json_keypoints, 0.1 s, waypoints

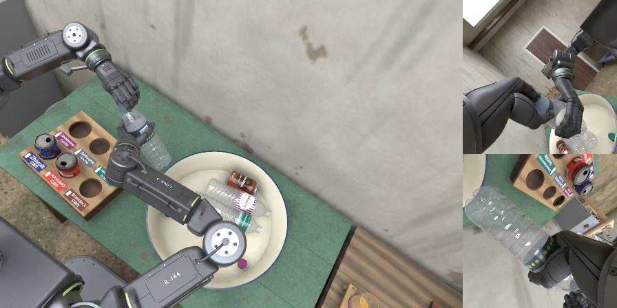R 525 28 324, 100 4 -7, -7 77 -63, 29, tips 13 18 103, 18 61 104, 3 58 103, -11 58 102, -24 63 92. L 505 77 391, -4 -61 -79, 27 76 -59, 19, tips 22 -23 104, 14 -59 106, 3 -51 104, -11 -49 102, -24 -52 92. Base. Camera 141 -340 1119, 50 14 -86, 54 -82 18
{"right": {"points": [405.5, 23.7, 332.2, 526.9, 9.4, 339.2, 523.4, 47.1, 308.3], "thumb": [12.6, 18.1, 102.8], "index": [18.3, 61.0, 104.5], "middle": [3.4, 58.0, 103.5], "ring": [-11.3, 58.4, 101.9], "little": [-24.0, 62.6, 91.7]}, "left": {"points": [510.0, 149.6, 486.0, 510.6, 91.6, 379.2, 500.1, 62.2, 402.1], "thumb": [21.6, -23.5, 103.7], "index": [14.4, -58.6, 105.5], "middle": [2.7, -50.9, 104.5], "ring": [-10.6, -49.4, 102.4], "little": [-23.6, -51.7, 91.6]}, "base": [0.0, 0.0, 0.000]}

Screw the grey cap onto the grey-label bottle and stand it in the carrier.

{"right": {"points": [405.6, 22.3, 333.1, 526.5, 14.5, 334.3, 523.7, 40.5, 313.1], "thumb": [13.4, 41.2, 96.8], "index": [17.7, 48.3, 102.5], "middle": [3.4, 57.0, 102.9], "ring": [-11.0, 55.7, 101.2], "little": [-23.5, 59.2, 91.7]}, "left": {"points": [510.1, 149.0, 486.3, 509.7, 85.3, 383.8, 500.0, 67.6, 397.8], "thumb": [12.3, -55.3, 88.8], "index": [17.1, -34.7, 97.4], "middle": [4.3, -43.5, 101.1], "ring": [-10.6, -49.3, 102.4]}, "base": [-0.1, -0.1, 0.000]}
